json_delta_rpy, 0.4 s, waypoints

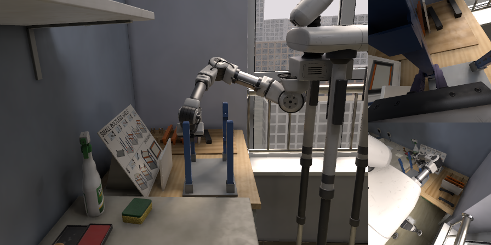R 682 78 117, 3 -71 -71, -100 -3 0, 22. Base. Camera 552 1347 579, 12 -95 -28, -99 -11 -5

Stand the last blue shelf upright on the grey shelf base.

{"arm": {"position": {"x": 0.0, "y": 0.0, "z": -2.0}, "rotation": {"roll": -0.1, "pitch": 0.5, "yaw": 0.0}, "grip": 0.31}, "base": {"forward": -0.1, "left": 0.5, "turn_left": 0.0}}
